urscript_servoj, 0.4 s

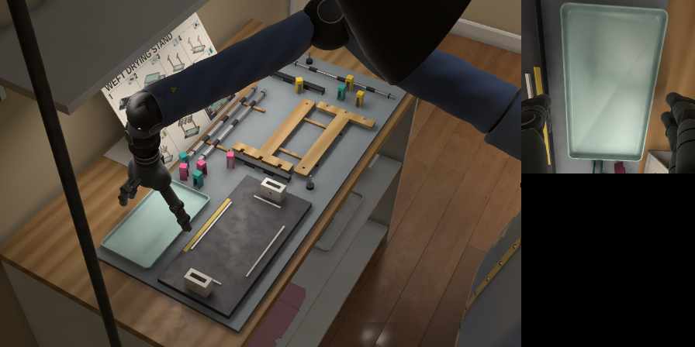R joints 108 7 -121 68 -69 27 157, 937 5 65, 0 0 -100, 99 -11 0, 152, tips 0 -92 177, 15 91 178, -15 90 178. Torso joints 630. Base. Camera 248 908 1318, 29 -64 -71, -91 -41 0
servoj([1.8766, 0.1179, -2.1191, 1.1793, -1.2080, 0.4633, 2.7487])
rq_move(0)
set_thumb([0.000, -0.092, 0.177])
set_index([0.015, 0.091, 0.178])
set_middle([-0.015, 0.090, 0.178])
set_torso([0.630])
set_base([0.000, 0.000, 0.0000])

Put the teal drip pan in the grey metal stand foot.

servoj([1.8640, 0.1116, -2.1415, 1.1769, -1.1784, 0.4622, 2.7598])
set_middle([-0.015, 0.091, 0.178])
set_torso([0.628])
set_base([0.000, 0.000, 0.0001])
